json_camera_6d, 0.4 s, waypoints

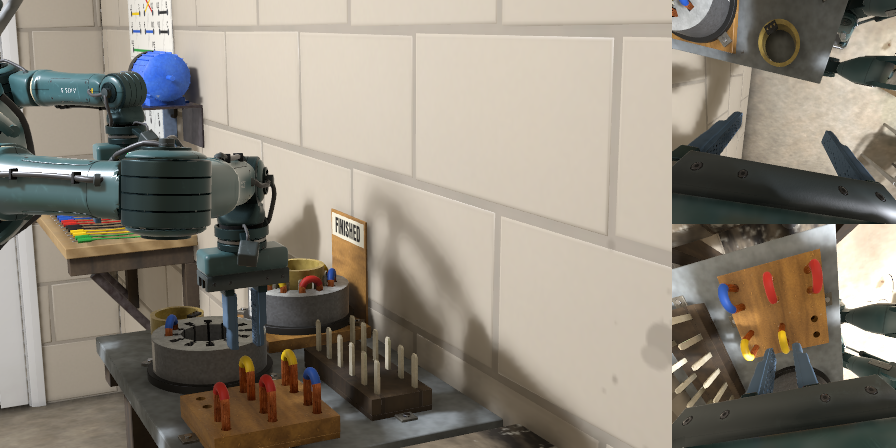R -119 149 1320, 2 98 20, -92 10 -39, 24. L -351 -21 1736, 3 98 21, -92 11 -38, 110. Base. Camera 1367, -2 -98 -20
{"right": {"position": [-0.119, 0.149, 1.320], "rotation": [0.403, 0.176, -0.898, -0.915, 0.096, -0.392], "gripper": 0.024}, "left": {"position": [-0.351, -0.021, 1.736], "rotation": [0.398, 0.185, -0.899, -0.917, 0.111, -0.383], "gripper": 0.110}, "base": [0.000, 0.000, 0.000]}

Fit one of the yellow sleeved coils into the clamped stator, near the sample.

{"right": {"position": [-0.118, 0.176, 1.324], "rotation": [0.403, 0.176, -0.898, -0.915, 0.095, -0.392], "gripper": 0.024}, "left": {"position": [-0.352, -0.021, 1.736], "rotation": [0.398, 0.185, -0.899, -0.917, 0.111, -0.383], "gripper": 0.110}, "base": [0.000, 0.000, 0.000]}
